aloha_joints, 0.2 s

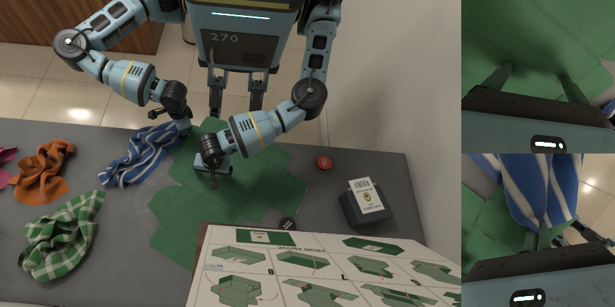R joints 99 46 -104 126 -108 77 -41, 356 -180 31, 1 0 -100, -84 -55 -1, 5. L joints 97 -1 -99 63 84 -77 63, 516 -42 15, 0 0 -100, -4 -100 0, 100. Torso joints 466. Base. Camera 858 29 896, -44 -2 -90, -10 99 3
[1.698, -0.018, -1.728, 1.096, 1.464, -1.348, 1.098, 0.91, 1.734, 0.805, -1.822, 2.195, -1.892, 1.340, -0.711, 0.04, 0.466, 0.000, 0.000, 0.000]

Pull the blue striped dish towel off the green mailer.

[1.689, -0.018, -1.736, 1.083, 1.455, -1.342, 1.098, 0.91, 1.738, 0.808, -1.822, 2.196, -1.878, 1.346, -0.722, 0.00, 0.466, 0.000, 0.000, 0.000]
